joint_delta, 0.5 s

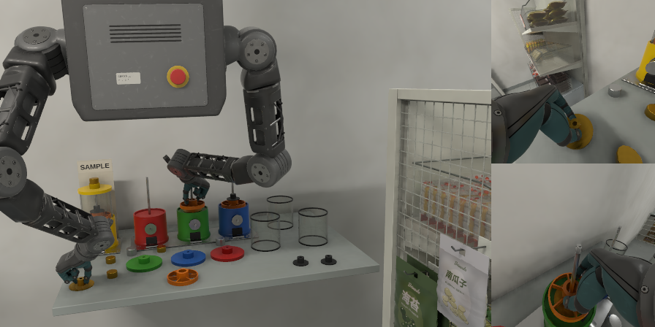R joints 11 12 -47 93 -27 -78 115, 511 -77 146, 37 25 -90, 57 -82 1, 18, tips 15 23 124, 15 68 125, 7 45 63, -10 43 55. L joints -47 13 -21 104 -60 -60 145, 177 260 19, 40 -7 -91, -17 -98 0, 7, tips 15 -30 124, 16 -59 125, 7 -45 63, -10 -42 56. Torso joints 576. Base. Camera -1067 -79 572, 97 -12 -19, -13 -99 -3

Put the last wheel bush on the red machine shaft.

R499496499479494517510485t501519495i503481494m500500500r500500500 L500500500501500500500493t502481494i503519493m500500500r500500500 B500500500
